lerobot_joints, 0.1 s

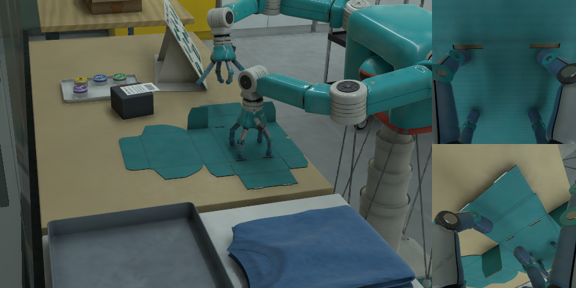R joints 85 58 -74 83 -72 77 123, 535 -218 899, -2 29 -96, -14 95 29, 39, tips 0 -26 111, 95 0 110, 0 27 111, -95 0 110. L joints 80 27 -68 71 -100 89 103, 536 88 815, 0 0 -100, 71 71 0, 105, tips 0 59 123, 59 0 123, 0 -59 123, -59 0 123. Torso joints 357. Base. Camera 1047 1610 1629, -23 -86 -45, -97 25 2
{"right_j1.pos": 84.9, "right_j2.pos": 57.6, "right_j3.pos": -74.4, "right_j4.pos": 83.3, "right_j5.pos": -71.7, "right_j6.pos": 77.3, "right_j7.pos": 123.2, "right_grip.pos": 31, "right_thumb_x.pos": 0.0, "right_thumb_y.pos": -26.1, "right_thumb_z.pos": 111.0, "right_index_x.pos": 95.2, "right_index_y.pos": 0.0, "right_index_z.pos": 109.5, "right_middle_x.pos": 0.0, "right_middle_y.pos": 26.6, "right_middle_z.pos": 111.3, "right_ring_x.pos": -95.0, "right_ring_y.pos": 0.0, "right_ring_z.pos": 109.7, "left_j1.pos": 80.4, "left_j2.pos": 27.3, "left_j3.pos": -68.4, "left_j4.pos": 70.7, "left_j5.pos": -99.6, "left_j6.pos": 89.0, "left_j7.pos": 102.8, "left_grip.pos": 83, "left_thumb_x.pos": 0.0, "left_thumb_y.pos": 59.1, "left_thumb_z.pos": 123.0, "left_index_x.pos": 58.6, "left_index_y.pos": 0.0, "left_index_z.pos": 123.3, "left_middle_x.pos": 0.0, "left_middle_y.pos": -59.4, "left_middle_z.pos": 123.2, "left_ring_x.pos": -59.1, "left_ring_y.pos": 0.0, "left_ring_z.pos": 123.1, "t1.pos": 356.9, "forward.pos": 0.0, "left.pos": 0.0, "turn_left.pos": 0.0}

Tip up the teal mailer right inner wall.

{"right_j1.pos": 81.3, "right_j2.pos": 56.1, "right_j3.pos": -77.0, "right_j4.pos": 82.5, "right_j5.pos": -76.0, "right_j6.pos": 74.0, "right_j7.pos": 122.3, "right_grip.pos": 31, "right_thumb_x.pos": 0.0, "right_thumb_y.pos": -26.0, "right_thumb_z.pos": 110.9, "right_index_x.pos": 97.0, "right_index_y.pos": 0.0, "right_index_z.pos": 107.6, "right_middle_x.pos": 0.0, "right_middle_y.pos": 26.0, "right_middle_z.pos": 111.4, "right_ring_x.pos": -96.8, "right_ring_y.pos": 0.0, "right_ring_z.pos": 107.7, "left_j1.pos": 79.2, "left_j2.pos": 27.0, "left_j3.pos": -69.4, "left_j4.pos": 70.8, "left_j5.pos": -100.9, "left_j6.pos": 87.4, "left_j7.pos": 102.9, "left_grip.pos": 82, "left_thumb_x.pos": 0.0, "left_thumb_y.pos": 59.5, "left_thumb_z.pos": 123.3, "left_index_x.pos": 47.1, "left_index_y.pos": 0.0, "left_index_z.pos": 125.3, "left_middle_x.pos": 0.0, "left_middle_y.pos": -56.9, "left_middle_z.pos": 124.1, "left_ring_x.pos": -55.5, "left_ring_y.pos": 0.0, "left_ring_z.pos": 124.1, "t1.pos": 355.9, "forward.pos": 0.0, "left.pos": 0.0, "turn_left.pos": 0.0}
